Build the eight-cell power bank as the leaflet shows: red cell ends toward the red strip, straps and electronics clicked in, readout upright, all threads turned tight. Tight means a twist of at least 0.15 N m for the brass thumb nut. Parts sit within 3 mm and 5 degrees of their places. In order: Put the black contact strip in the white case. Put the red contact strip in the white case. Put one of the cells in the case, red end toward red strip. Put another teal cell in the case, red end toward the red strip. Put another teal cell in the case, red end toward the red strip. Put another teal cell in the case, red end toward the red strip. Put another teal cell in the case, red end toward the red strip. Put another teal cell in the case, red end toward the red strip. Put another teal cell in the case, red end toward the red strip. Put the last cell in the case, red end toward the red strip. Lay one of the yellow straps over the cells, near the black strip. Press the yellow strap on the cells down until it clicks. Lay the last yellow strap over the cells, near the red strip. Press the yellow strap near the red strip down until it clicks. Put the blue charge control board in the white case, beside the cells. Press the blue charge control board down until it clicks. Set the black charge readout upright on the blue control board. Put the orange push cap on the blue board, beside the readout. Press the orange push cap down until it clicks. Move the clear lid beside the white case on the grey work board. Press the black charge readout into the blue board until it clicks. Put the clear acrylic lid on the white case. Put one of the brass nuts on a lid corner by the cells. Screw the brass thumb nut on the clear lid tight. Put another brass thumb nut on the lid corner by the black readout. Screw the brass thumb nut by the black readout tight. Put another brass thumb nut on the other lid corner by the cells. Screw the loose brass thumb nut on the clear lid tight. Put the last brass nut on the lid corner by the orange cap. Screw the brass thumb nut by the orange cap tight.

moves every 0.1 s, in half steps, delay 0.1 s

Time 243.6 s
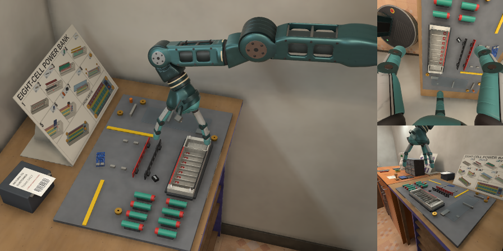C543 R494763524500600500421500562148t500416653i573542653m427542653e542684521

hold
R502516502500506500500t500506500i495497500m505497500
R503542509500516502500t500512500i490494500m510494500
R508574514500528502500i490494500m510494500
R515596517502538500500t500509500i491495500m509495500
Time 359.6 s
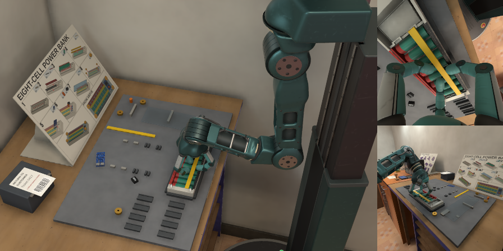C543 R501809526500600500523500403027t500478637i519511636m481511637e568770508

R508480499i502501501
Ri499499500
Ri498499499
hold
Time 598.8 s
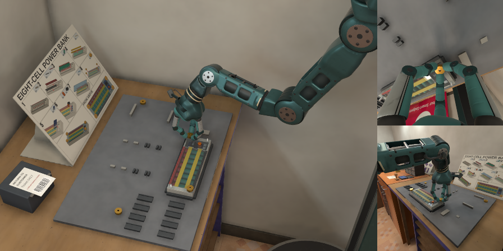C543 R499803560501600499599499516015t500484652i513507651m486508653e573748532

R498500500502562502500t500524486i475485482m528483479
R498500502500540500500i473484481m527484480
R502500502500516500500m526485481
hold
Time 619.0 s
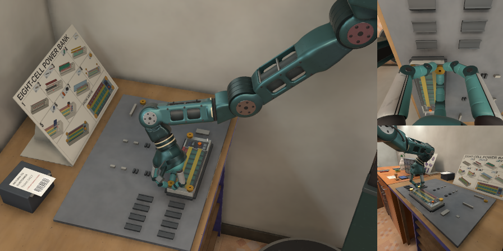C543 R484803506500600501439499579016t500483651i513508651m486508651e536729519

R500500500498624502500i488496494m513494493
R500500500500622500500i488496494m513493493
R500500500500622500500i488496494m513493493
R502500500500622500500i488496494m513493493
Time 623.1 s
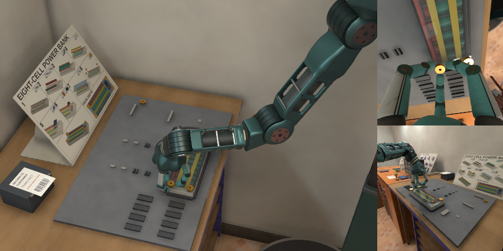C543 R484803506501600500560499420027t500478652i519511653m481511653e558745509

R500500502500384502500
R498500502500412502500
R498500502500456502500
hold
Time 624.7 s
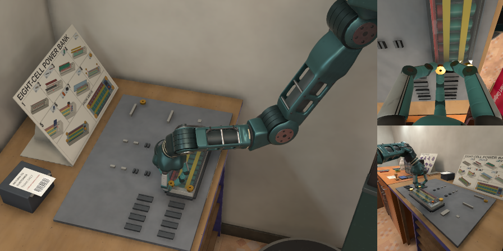C543 R484803507500600500558500419016t500485652i515508652m486508652e558746509

R500498498500624498500m512493494
R498498498500622498500
R498498498500624500500
R498498498498622500500
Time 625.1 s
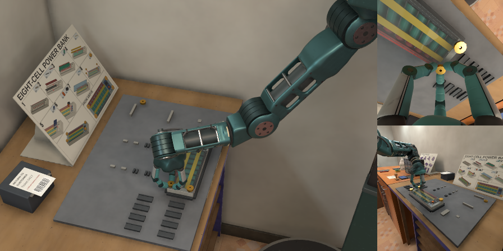C543 R484803507500600500473500404015t500485652i515508652m486508652e543734506

R498498498498624500500
R498498498498622500500e427408524
R498496498498618502500
R498498498498612502500e478474537
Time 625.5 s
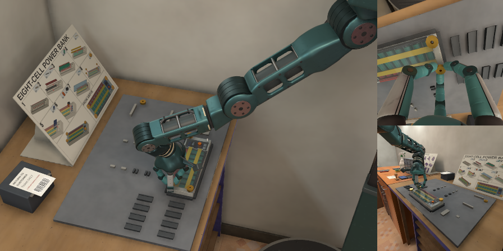C543 R484803507500600501409500459015t500485652i515508652m486508652e527718508

R496498499498610500500e507516540
R496498499498612500500
R496498499498614502500
R496498499500618502500
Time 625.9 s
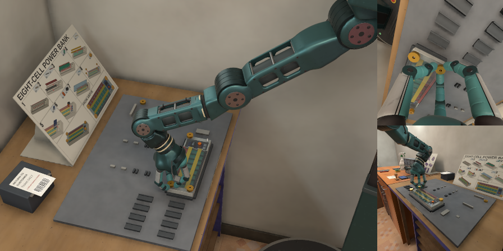C543 R484803507501600501407500538016t500485652i515508652m486508652e529721516

R496498499500622502500
R496498501500624502500
R498498502499624504500
R498498502500624502500i487491493m512492493
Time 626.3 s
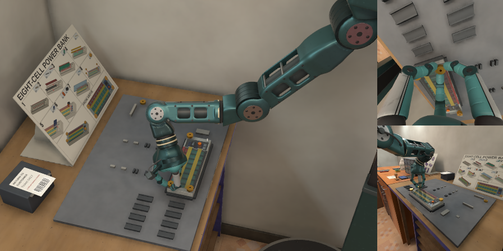C543 R484803506501600501468500595016t500485652i514508652m486508652e544736521

R498498502500624502500i487491493m512492493
R498498502500624502500i487491492m512492493
R500498502502622502500i487491492m512492493
R500498502502616500500i487491492m512492493
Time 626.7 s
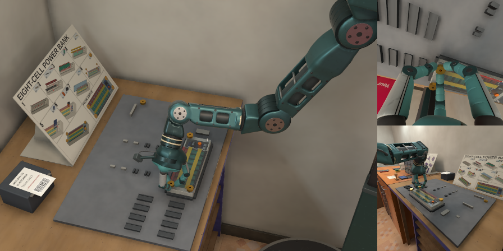C543 R484803506501600500554500584016t500485652i514508653m486508652e559747520

R500498500500600502500i487491492m512492493
R500498500500558502500i487491492m512492493
R500498500500520502500i487491492m512492493
Ri487490492m512492493
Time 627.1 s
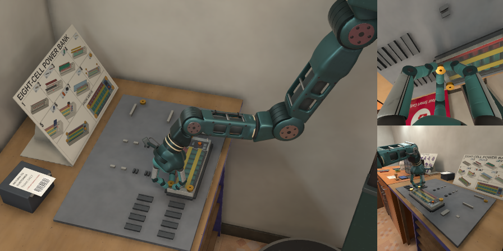C543 R484803506500600500594500533016t500485652i515508653m486508652e566750517

Ri487490492m512492493
R500498500500496500500t500507497i491494496m508495496
R500498500500486500500t500502499i498498499m502499499
R500498500500466498500t500499500i501500500m499500500
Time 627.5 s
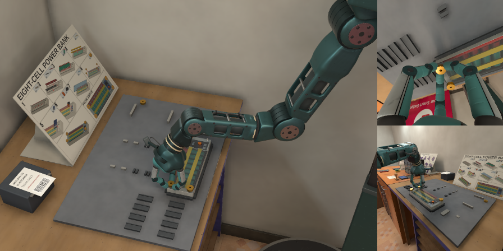C543 R484803506500600500595500533016t500485652i515509653m486508652e567750517

R502498502500430498500t500498500i501501500m499501500
R502498502500398500500t500498500i501501500m499501500
R500500502500382500500t500498499i502501499m498501499
R500500500500378500500t500497499i503502499m497502499
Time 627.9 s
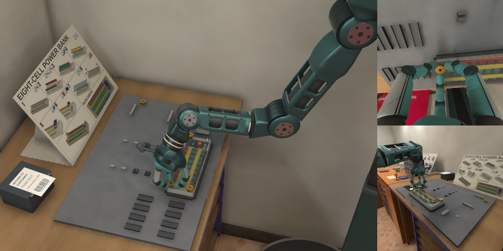C543 R484803507500600500570500571020t500482653i517510653m484509653e562748519

R498500500498378500500t500497500m498501500
R498500500498376500500m498501500
R498500500500376500500
R500500500500376500500t500499500
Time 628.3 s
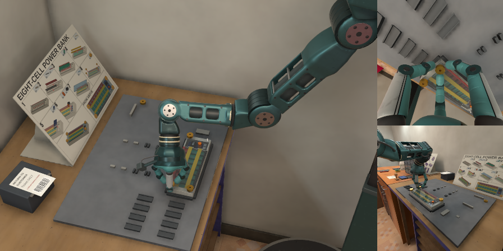C543 R484803507500600500490500600026t500479652i519511652m482511652e548740522

R500498500500378498500
R500498498500378498500i499500500
R500498498500378500500
R502500498500376500500e440412459
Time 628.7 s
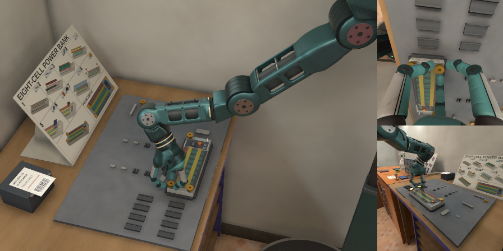C543 R484803507499600500417499555027t500478652i520511652m481511652e533726518

R502498498500376500500
R502498498500380498500
R502502498500390498500
R502500498500400500500
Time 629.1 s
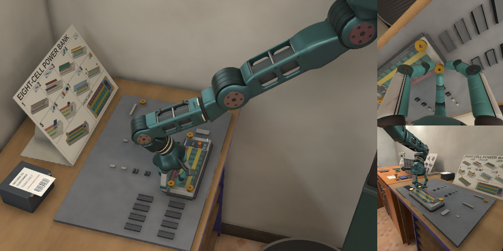C543 R484803507500600499404499471027t500478652i519511652m481511652e526715510

R504502501502398500500
R502502500502390500500
R502502500500380500500
R502500500500378500500
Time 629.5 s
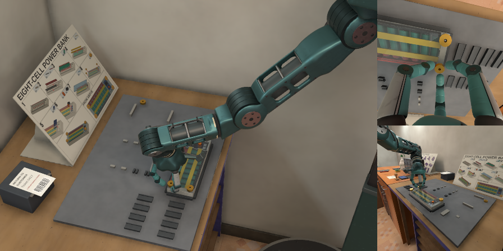C543 R484803506500600500451500413027t500478652i519511652m481511652e538729506

R502500500500378500500
R502500500500378502500
R502500500500378502500
R502500502500376502500
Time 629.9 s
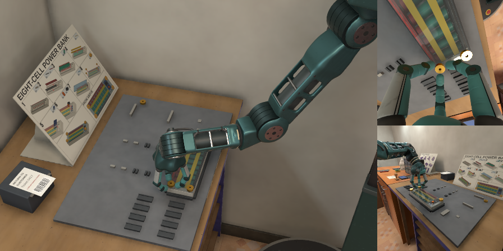C543 R484803506501600499536499407027t500478652i519511652m481511652e554742508

R502500502500380500500
R502500502500384502500
R498500500500404502500
R498500502500446502500
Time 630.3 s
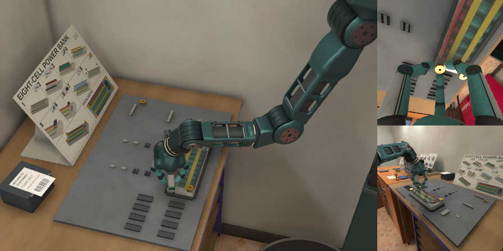C543 R484803506501600500594499467027t500478652i519511652m481511652e565749513

hold
R500500500500498500500
R500500500
Rt500504500i497498500m503498500
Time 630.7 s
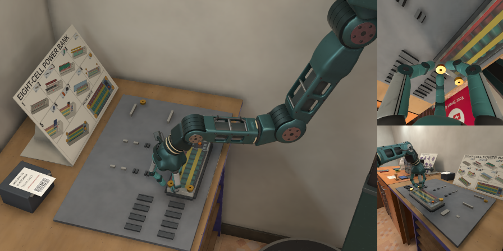C543 R484803506500600500600500491027t500478652i519511652m481511652e567750515

R502502500500502500500t500510500i492495500m508496500
R502502500500508500500t500502499i497498499m503498499
R500502500500516500500t500504497i493496496m507496496
R500502500500536500500t500504496i492495494m507496495
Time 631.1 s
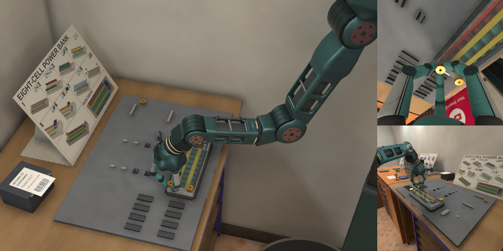C543 R484803507500600500599500488018t500483653i516509653m485509653e567750515

R500500498500572498500i493496496
R500498500500602498500m506496497
R498498500500618500500t500506498i494496497m507496497
R498498500502622500500t500507497i492495496m508495496
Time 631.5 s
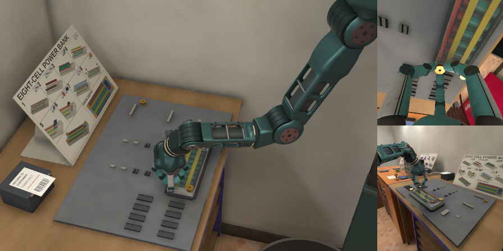C543 R484803507501600500583499445017t500483651i514508651m486508651e563748512

R498498500502622500500t500508497i491494495m509494495
R498498500500622500500m509494495
R498498500500622500500i491494495m509494495
R500498500500624500500i491494495m509494495
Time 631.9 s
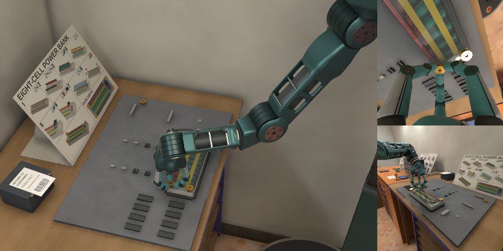C543 R484803506500600499511499401016t500483651i514508651m486508651e549739507

R500498498500624500500i491494495m509494495
R500498500500624500500
R500498500498622500500i492494496m508494495
R500498500498622500500i492494496m508493495
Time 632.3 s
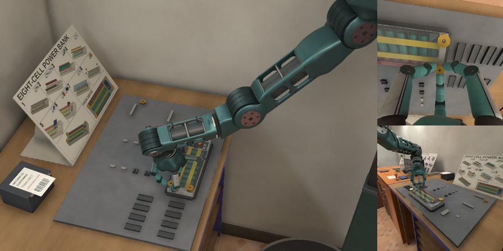C543 R484803507499600500429500429016t500483651i514508651m486508651e534725507

R500498500500622500500i492494496m508493495
R500498500500624498500i492494496m508493495e493498539
R498498500498624498500i492493495m508493495
R500498500498622500500i492494495m508493495
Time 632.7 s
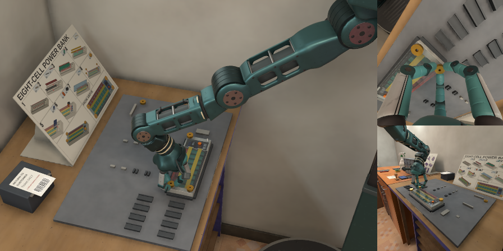C543 R484803507499600501400499510016t500483651i514508651m486508651e526716513

R500498500500622502500t500509496i493494496m508493495
R500498498500622502500i493494496m508493495
R500498498498624500500i493494496m508492495
R500498498498624500500i493493496m508492495
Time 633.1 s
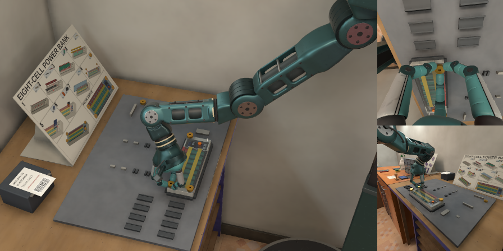C543 R484803507500600501444499583016t500483651i514508651m486508651e539733520

R500498500500622502500i493493496m508492495
R500498500500622502500i493493496m508492495
R500498500500624500500i493493496m508492495
R500498500500622500500i493493495m508491495
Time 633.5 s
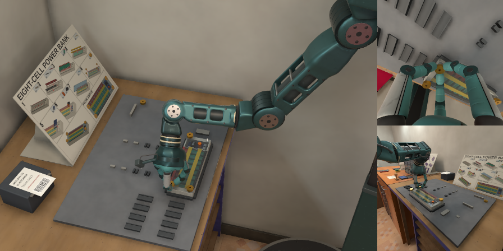C543 R484803507500600500529500596016t500483651i514508651m486508651e555745521

R500498500502616502500i493493495m508491495
R498498500502606502500i493493495m508491495
R498498498500568502500i493493496m508491495
Ri493493496m508491495
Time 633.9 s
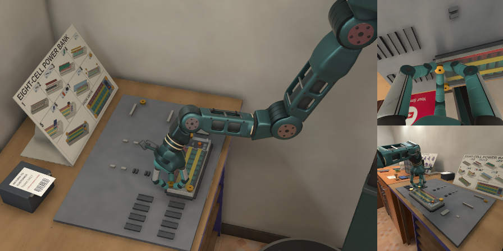C543 R484803507501600500590499543016t500483651i514508651m486508651e566750518

R498498500i493492496m508491495
R498498500500500500500i492492495m508491495
Ri492492495m508491495
Ri492492495m508491495
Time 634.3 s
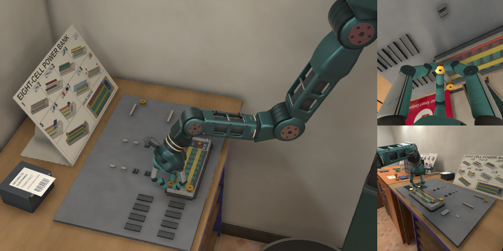C543 R484803506500600500595500532016t500484651i514508651m486508651e567750517

R498498500500498500500t500506497i494494497m506493496
R498498500500488500500t500502499i498498499m502498499
R498498500500470500500t500499500i501500500m499500500
R500498500500436498500t500499500i501501500m499501500
R500498500500402498500t500498500i501501500m499501500
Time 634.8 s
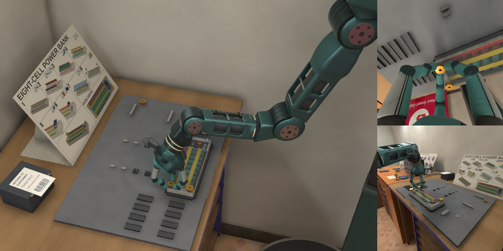C543 R484803506500600500592500540018t500483651i515509652m485509651e566750518

R500500502498384498500
R500500502498378500500
R500500500498376500500
R500500500498376500500
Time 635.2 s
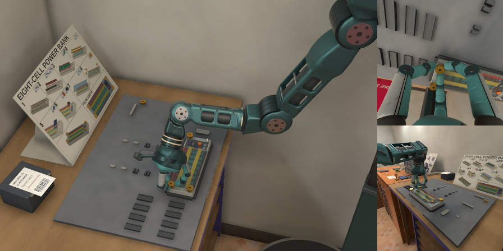C543 R484803507500600501538499592021t500481651i516510652m483510652e557745521

R500500500500378500500
R500500500500378500500
R498500498500376498500
R498498498500376498500i501500500
